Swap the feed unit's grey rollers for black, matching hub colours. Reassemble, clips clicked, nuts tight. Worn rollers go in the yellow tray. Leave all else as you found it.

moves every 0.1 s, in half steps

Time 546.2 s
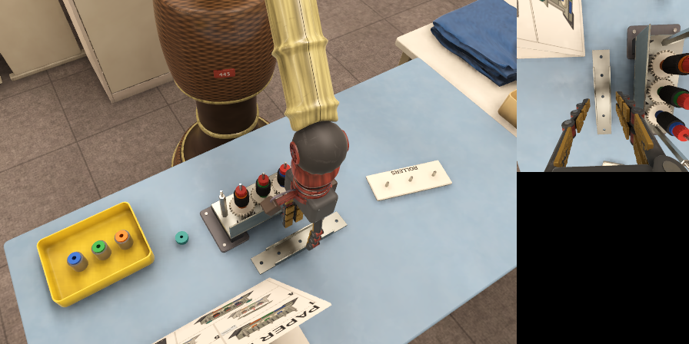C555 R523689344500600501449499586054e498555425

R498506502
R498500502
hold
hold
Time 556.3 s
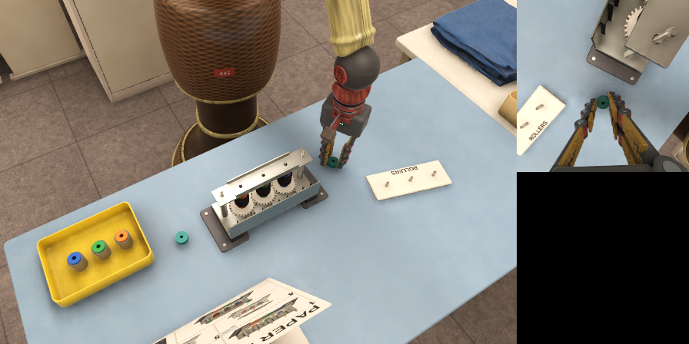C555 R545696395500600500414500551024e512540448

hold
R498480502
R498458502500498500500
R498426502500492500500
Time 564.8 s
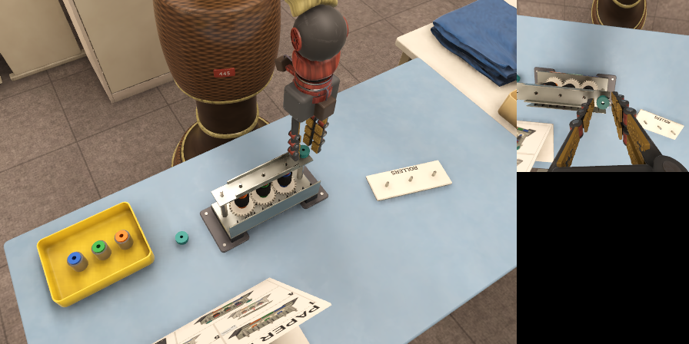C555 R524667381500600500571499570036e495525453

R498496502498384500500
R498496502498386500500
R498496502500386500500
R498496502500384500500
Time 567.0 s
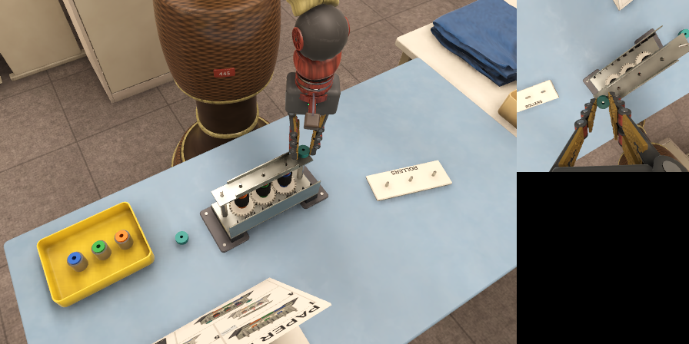C555 R524667382500600500401500514024e495525453

R498496500500614500500
R498496500500616498500
R496496502500616498500
R496496502500616500504
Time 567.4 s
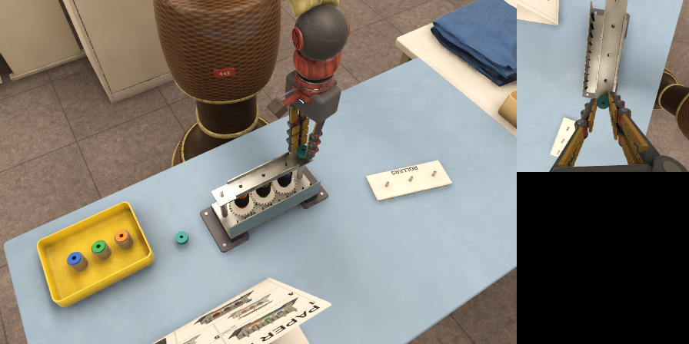C555 R524667381500600500444500583024e495525453

R496496502500616500500
R496496502500616500500
R496496502500616500500
R496496502500616500500
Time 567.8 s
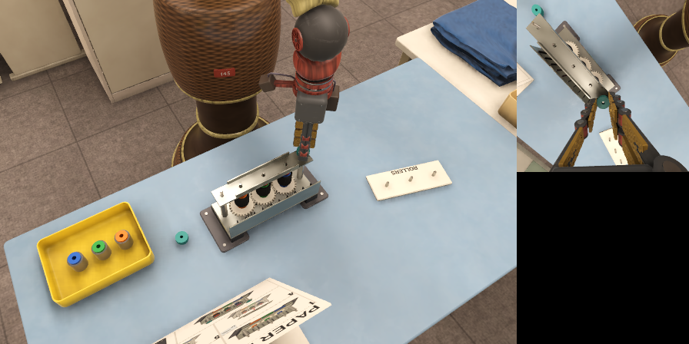C555 R524667381500600500524500597024e495525453

R496496502500616500500
R496496502500616500500
R496496502498616500500
R498496504498616500500
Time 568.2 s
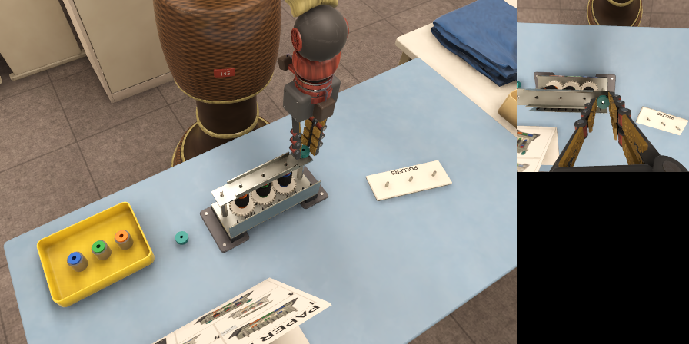C555 R524667381500600500588500548024e495525453

R498496504500616500500
R498496504500616500500
R498496504500616500500
R498496504500616500500
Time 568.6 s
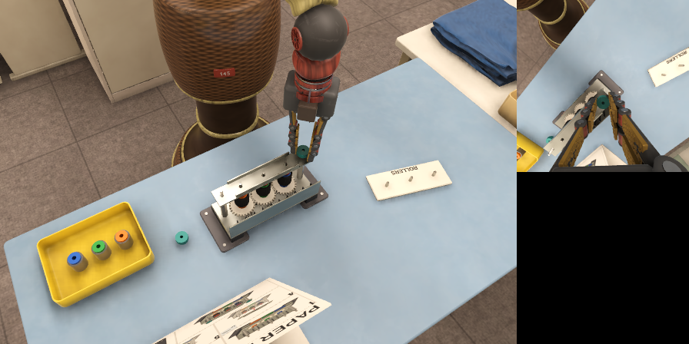C555 R524667381500600500594500467024e495525453

R498496502500616500500
R498496502500616500500
R498496502500616498500
R498496502500616500500
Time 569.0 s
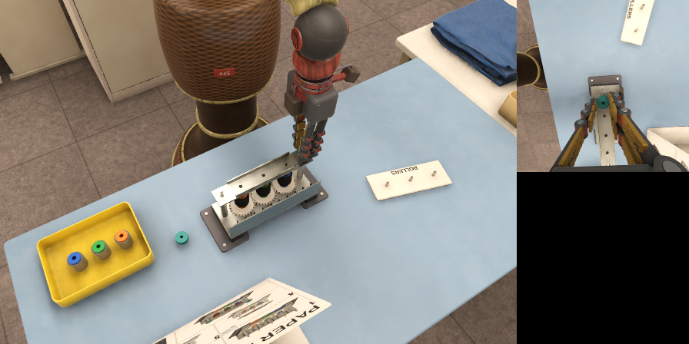C555 R524667382500600500538500408024e495525453

R498496502500616500500
R498496502500616500500
R498496502500616500500
R498496502498610500512
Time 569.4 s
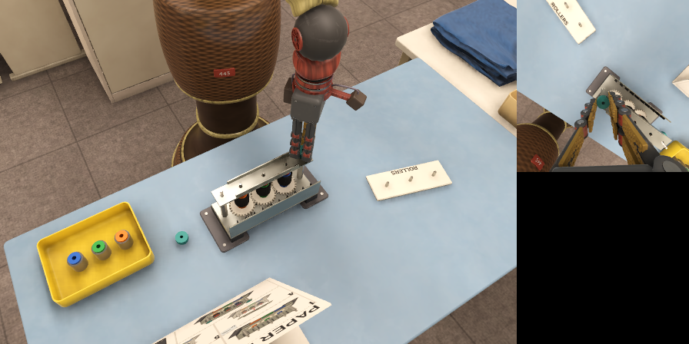C555 R524667382500600500457500410024e495525453

R498496502498574500500
R498496502500534500500
R498496502500510500500
hold
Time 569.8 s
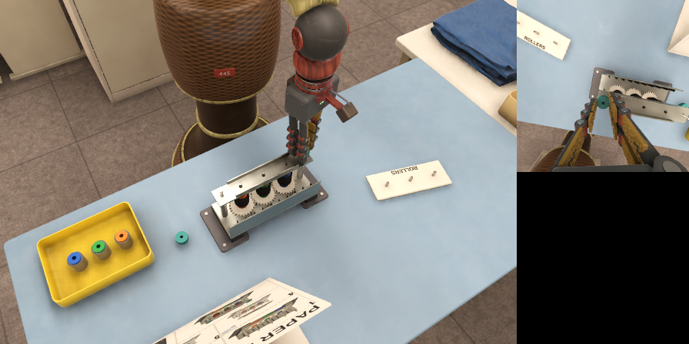C555 R524667382500600500429500430024e495525453

hold
R498496502500500500500
hold
hold
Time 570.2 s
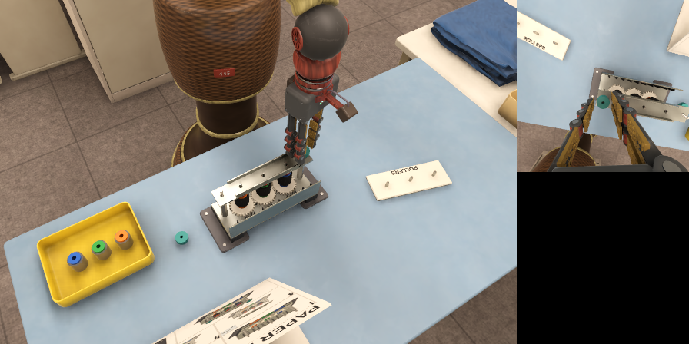C555 R524667382500600500429500430036e495525453

hold
R498496502500454500500
R498496502500408500500
R496498502500386500500
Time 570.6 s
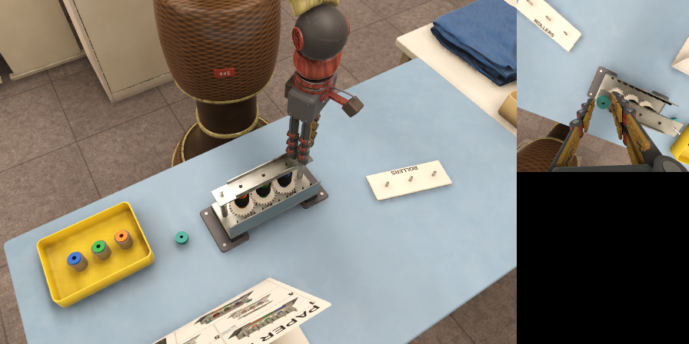C555 R524667382500600500454500411036e495525453

R496498502500384500500
R496496502500384500500
R498496502500384500500
R498496502500384500500
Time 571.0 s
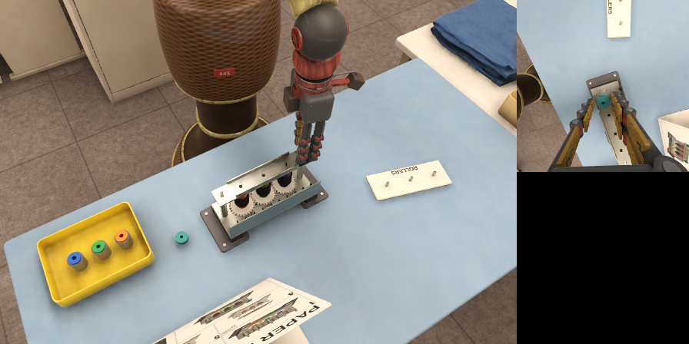C555 R524667382500600500535500406036e495525453

R498496502500384500500
R498496500500384500500
R498496500500384500500
R498498500500384500500
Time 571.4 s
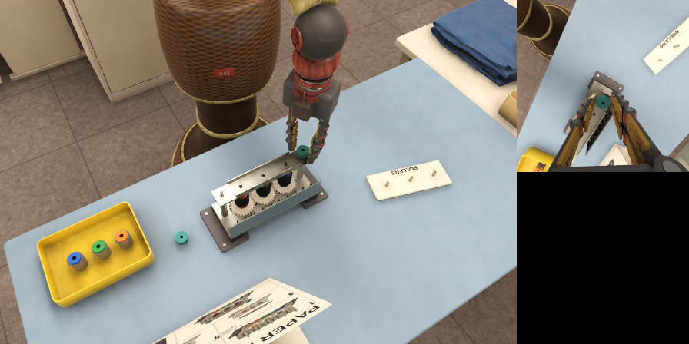C555 R524667382500600500593500463036e495525453

R498496502500384500500
R498496502500384500500
R498496502500384500500
R498498502500384500500
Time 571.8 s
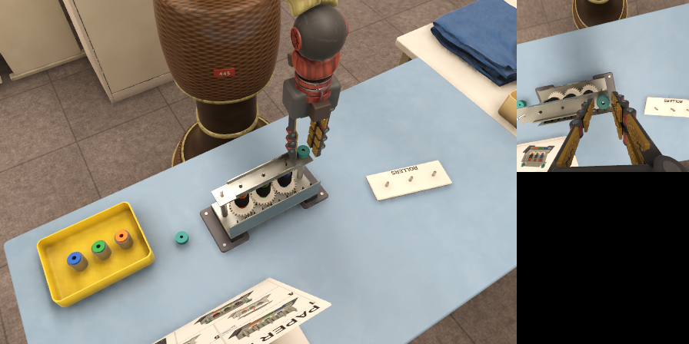C555 R524667381500600500589500545036e495525453

R498496500500384500500
R498496500500384500500
R498496502500386500500
R498498504500386500500
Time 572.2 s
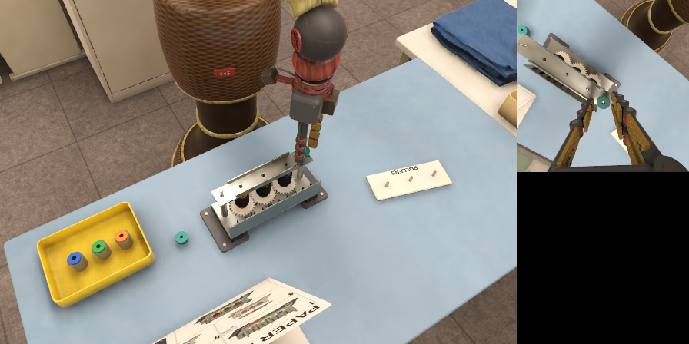C555 R524667381500600501527499596036e495525453

R498496504498384500500
R500496502498384500500
R500496502500384500500
R498496502500384500500
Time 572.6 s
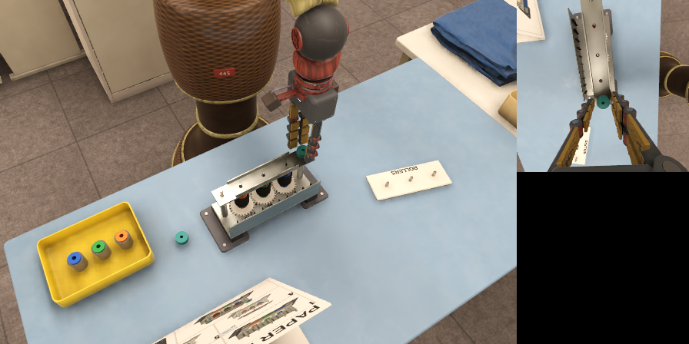C555 R524667381500600500447500585036e495525453

R498496502500384500500
R498496504500384500500
R498496504500392500483
R498498502500426500500
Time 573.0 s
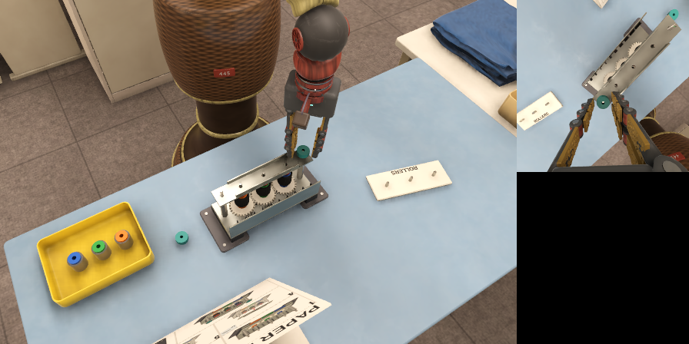C555 R524667382500600500402500519036e495525453

R498498502498464500500
hold
hold
hold
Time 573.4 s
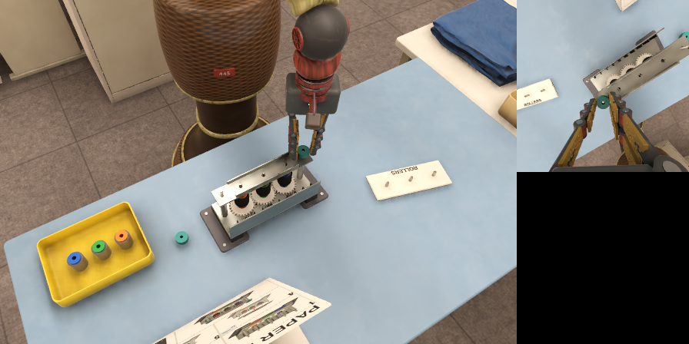C555 R524667382500600500400500503025e495525453

hold
hold
R498496500500500500492
hold
hold
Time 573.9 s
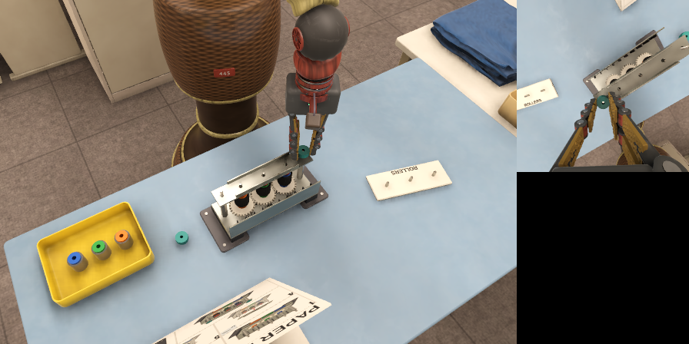C555 R524667382500600500400500503024e495525453

R498496500500546500500
R498496500500592498500
R498496500500616498500
R496496500500618500504
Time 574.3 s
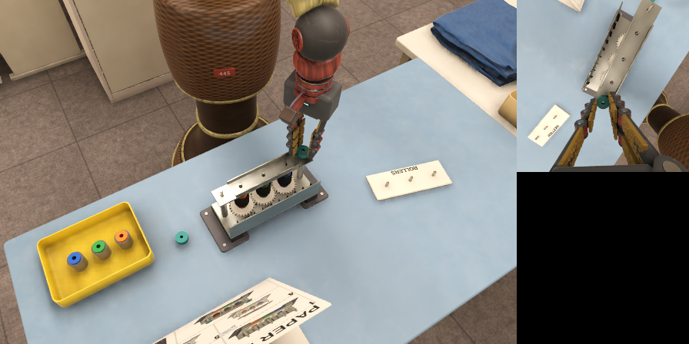C555 R524667382500600500421500561024e495525453

R496496500500618500500
R496496502500616500500
R496496502500616500500
R496496502500618500500
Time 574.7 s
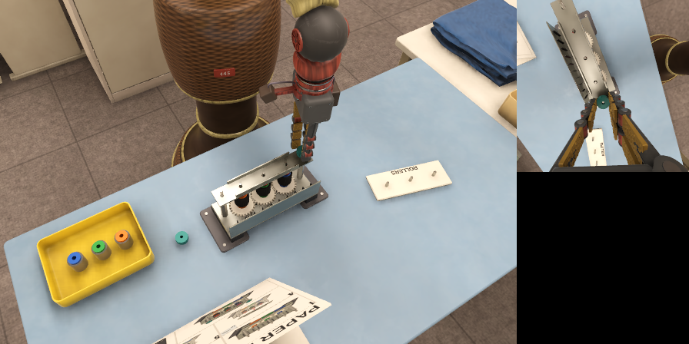C555 R524667381500600500492500600024e495525453

R496496502500618500500
R496496502500616500500
R496496502500616500500
R496496502500616500500
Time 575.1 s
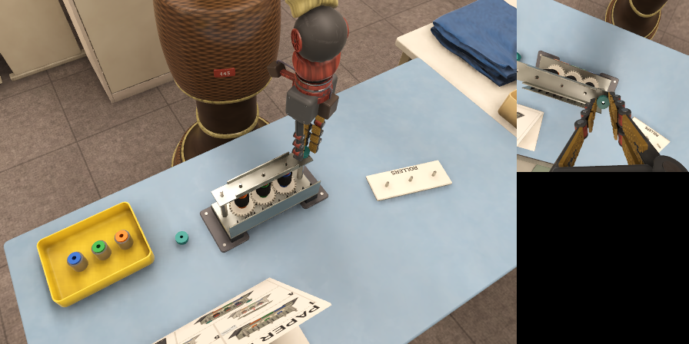C555 R524667381500600500569500572024e495525453

R496496504500616500500
R496496504500616500500
R498496504500616500500
R498496504500616500500
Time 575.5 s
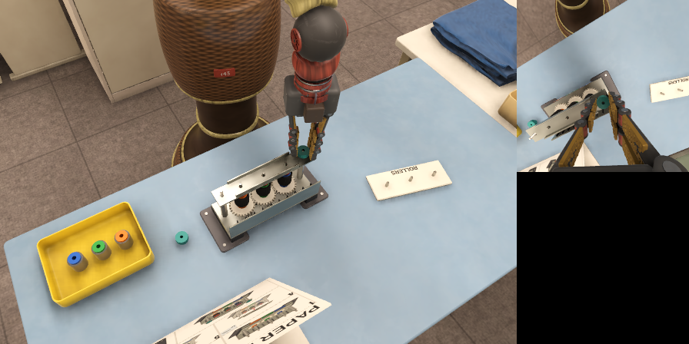C555 R524667381500600500600500497024e495525453

R498496504500616500500
R498496504500616500500
R498496504500616500500
R498496504500616500500
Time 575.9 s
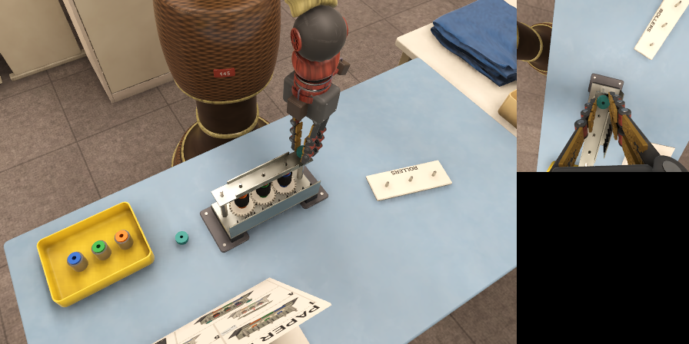C555 R524667382500600500565500424024e495525453

R498496502500616500500
R498496502500616500500
R500496502500616500500
R500496502500616500500
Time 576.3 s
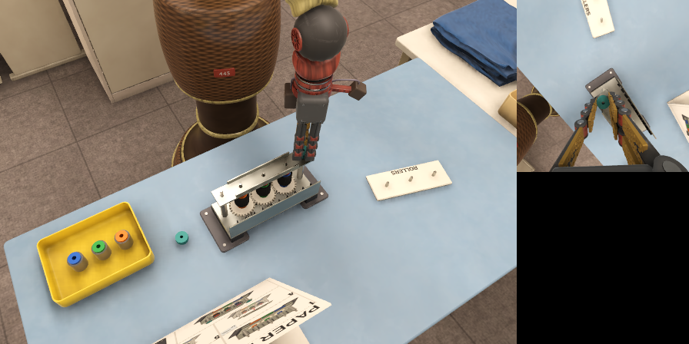C555 R524667382500600500487500401024e495525453

R500496502500616500500
R498496502500610500512
R498496502500574500500
R498496502500534500500
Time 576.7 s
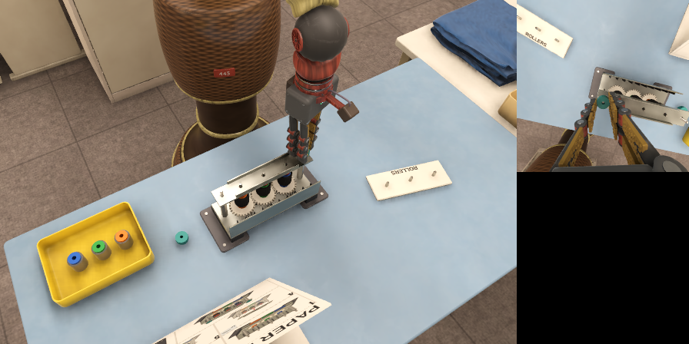C555 R524667382500600500430500428025e495525453

R498496502500510500500
hold
hold
hold
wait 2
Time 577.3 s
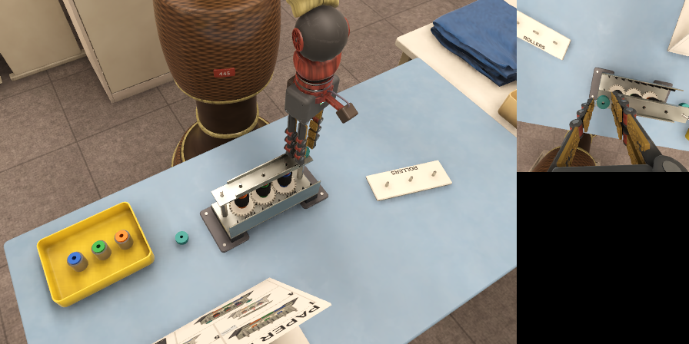C555 R524667382500600500429500430036e495525453

R498496502498454500500
R498496502500408500500
R498496502500386500500
R496496500500384500500
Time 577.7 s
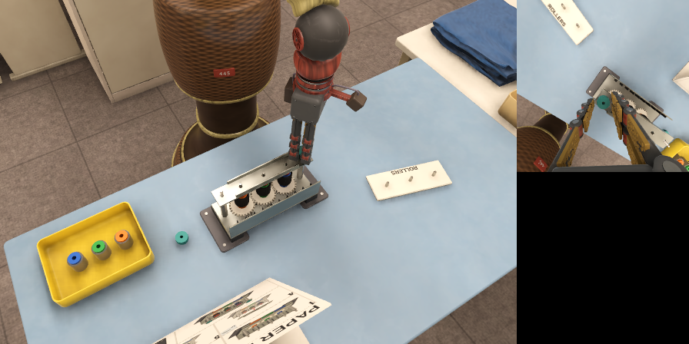C555 R524667382499600500473500404036e495525453

R496496502500384500500
R496496502500384500500
R498496502500384500500
R498496502500384500500
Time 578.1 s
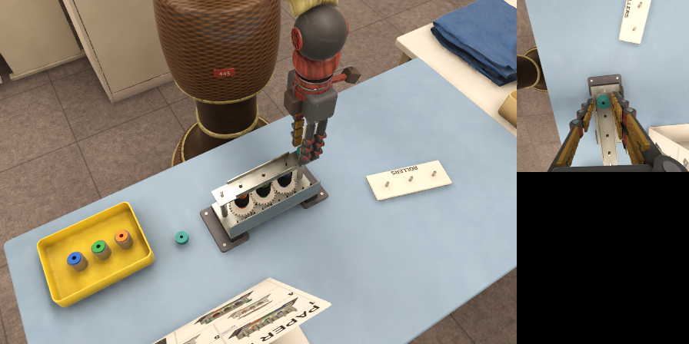C555 R524667382500600500554500416036e495525453

R498496500500384500500
R498498500500384500500
R498498500500384500500
R498496502500384500500
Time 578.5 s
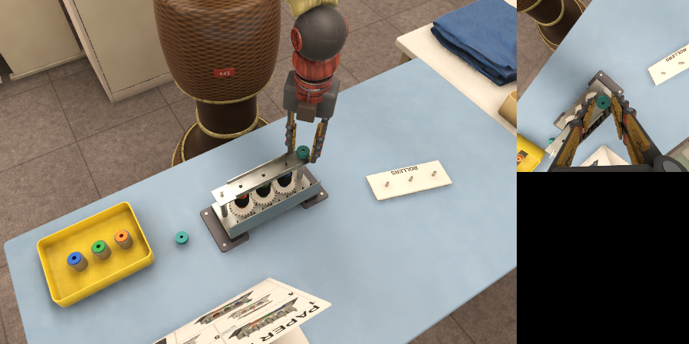C555 R524667381500600500599500484036e495525453

R498496502500386500500
R498496502500386500500
R498496502500384500500
R498496500500384500500
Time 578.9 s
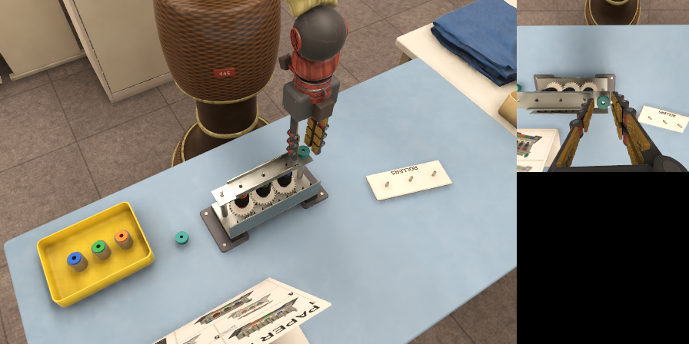C555 R524667381500600500578500562036e495525453

R498496502500384500500
R498498502500384500500
R500496502498384500500
R500496502498384500500
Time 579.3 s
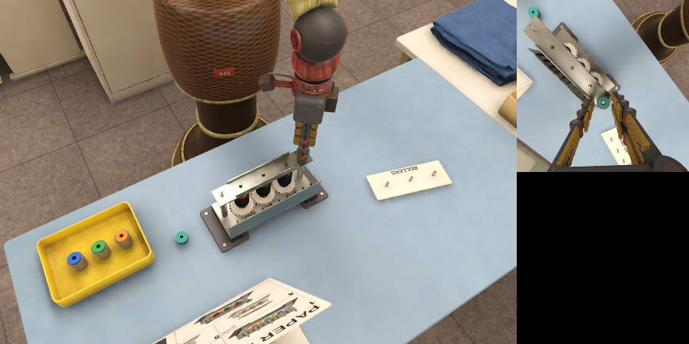C555 R524667381500600500506500600036e495525453

R498496504500384500500
R498498504500384502500
R498496502500384500500
R498496502500384500500
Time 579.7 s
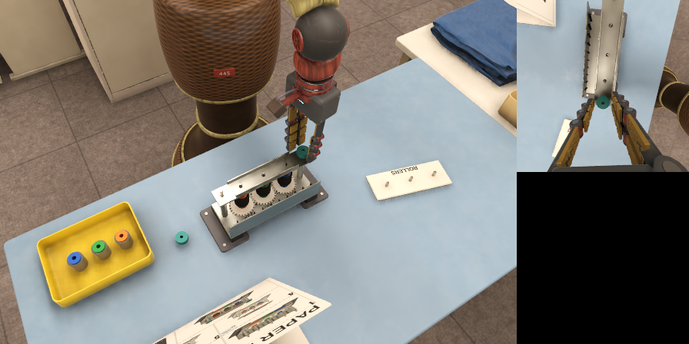C555 R524667382500600500430500571036e495525453

R498496502500384500500
R498498502500392500483
R498496502500426500500
R498496502500466500500
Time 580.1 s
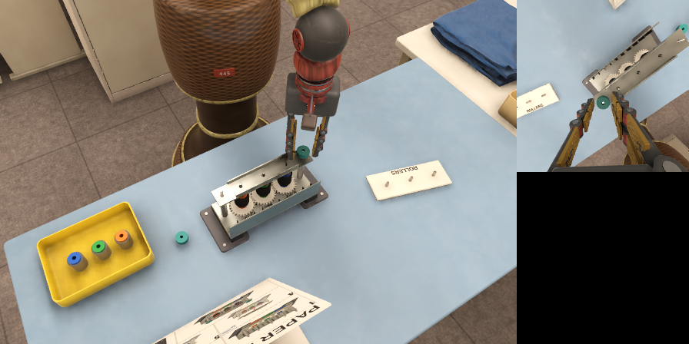C555 R524667381499600500400499507036e495525453

R498496504500490498500
hold
hold
hold
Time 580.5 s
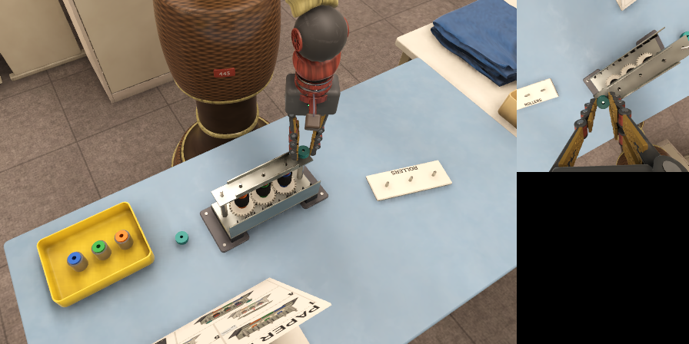C555 R524667382500600500400500503025e495525453

hold
R498496502500546500492
R498496502500594500500
R498496502500614500500
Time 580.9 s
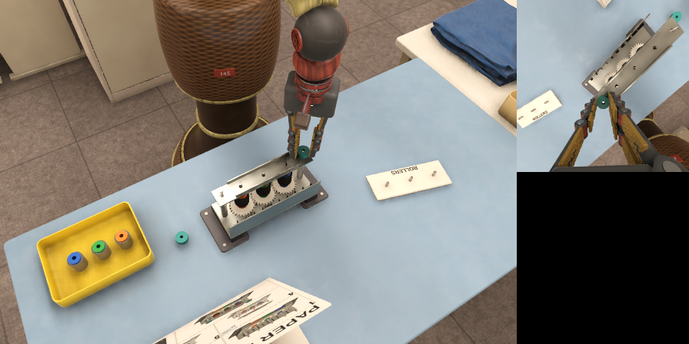C555 R524667382500600500406500534024e495525453

R498496502500614500500
R496496502500616500500
R496496502500616500500
R496496502500616500500
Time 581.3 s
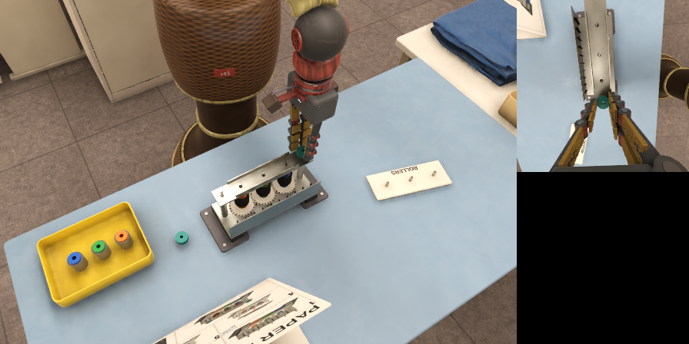C555 R524667381500600500462500592024e495525453

R496496502500616500500
R496496502500616500500
R496496502500616500500
R496496502500616500500
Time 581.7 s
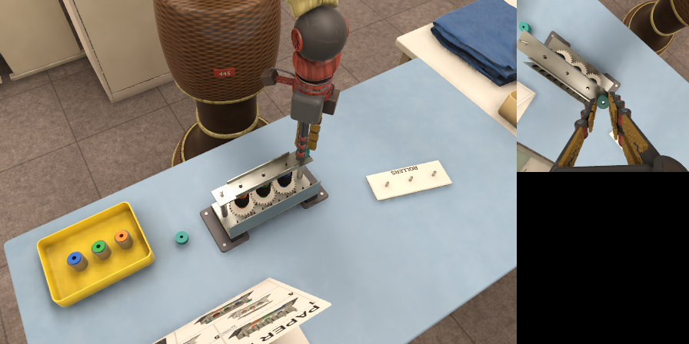C555 R524667381500600500543500590024e495525453

R496496502500616500500
R498496502500616500500
R498496504500616500500
R498496504500616500500
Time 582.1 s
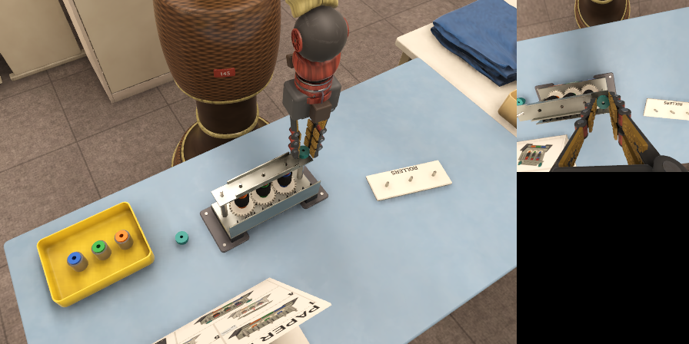C555 R524667381500600500596500528024e495525453

R498496504500616500504
R498496504500616500500
R498496504500616500500
R498496502500616500500
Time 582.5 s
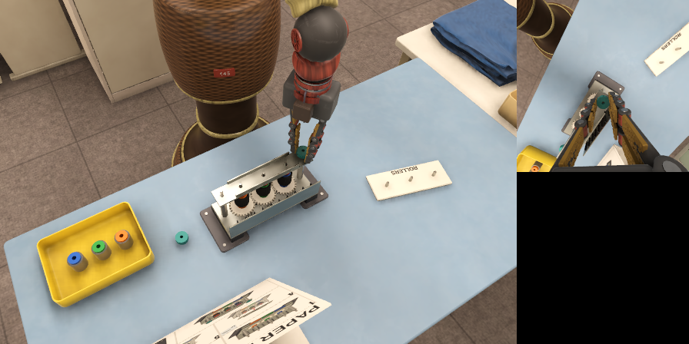C555 R524667381500600500585500448024e495525453

R498496502498616500500
R498496502498616500500
R498496502500616500500
R498496502500616498500
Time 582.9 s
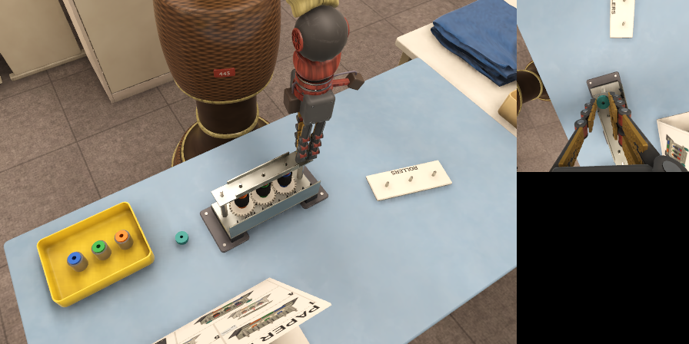C555 R524667382499600500518500402024e495525453

R498496502498616498500
R498496502498616500500
R498496502500610500512
R498496502500574500500
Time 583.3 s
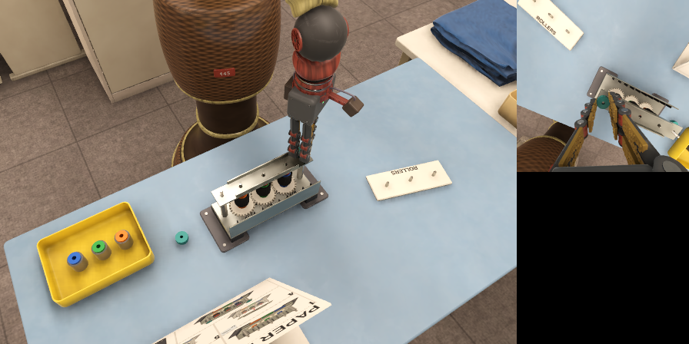C555 R524667382500600500441500420024e495525453

R498496502500536500500
hold
hold
hold
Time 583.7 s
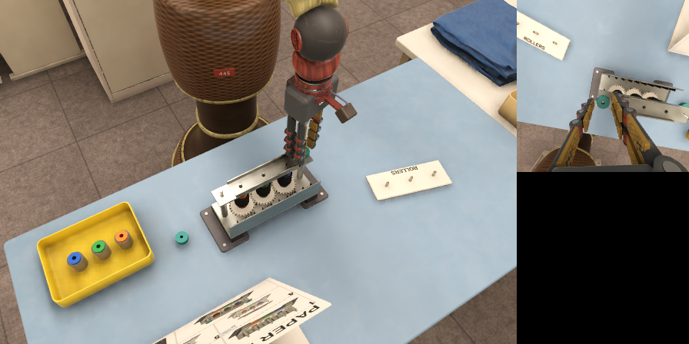C555 R524667382500600500428500430036e495525453

hold
hold
hold
R498496502500456500500
R498496502500410500500
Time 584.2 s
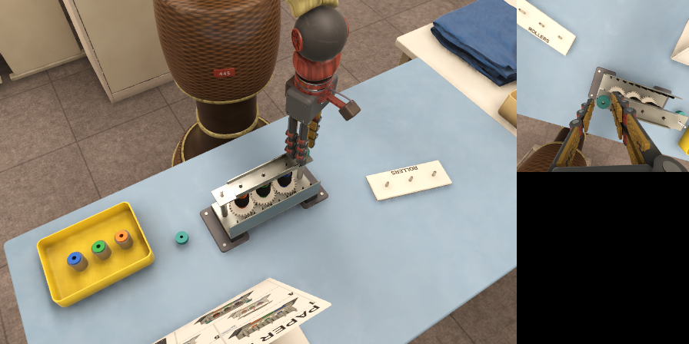C555 R524667382500600500444500417036e495525453

R498498502498388500500
R496498502500386500500
R496496502500386500500
R498496500500388500500
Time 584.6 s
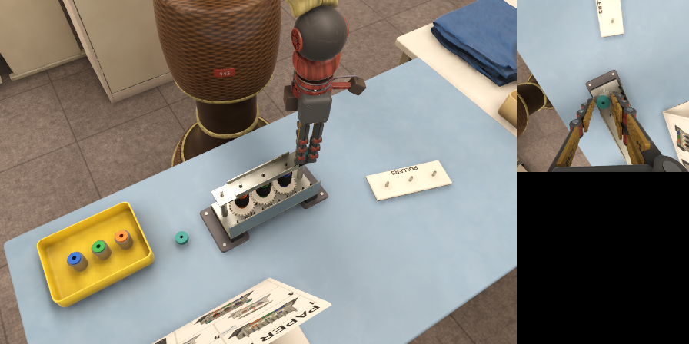C555 R524667382500600500523500403036e495525453

R498496502500388500500
R498496502500386500500
R496496502500386500500
R496496500500388500500
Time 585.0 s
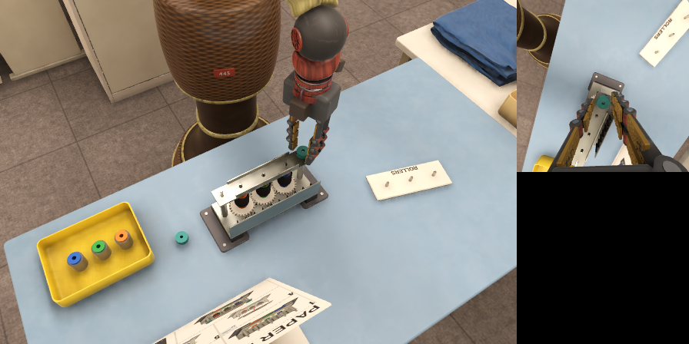C555 R523667382500600500587500450036e495525453

R498496500500388500500
R498496500500388500500
R498498502500386500500
R498498502500386500500
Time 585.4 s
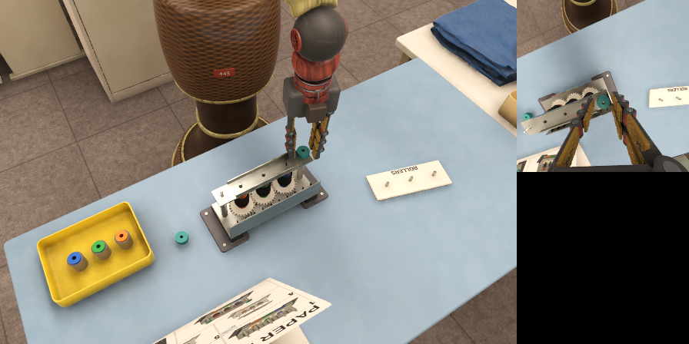C555 R524667381500600500596500529036e495525453

R500496502500388500500
R500496502500388500500
R498496502500386500500
R498496502500386500500
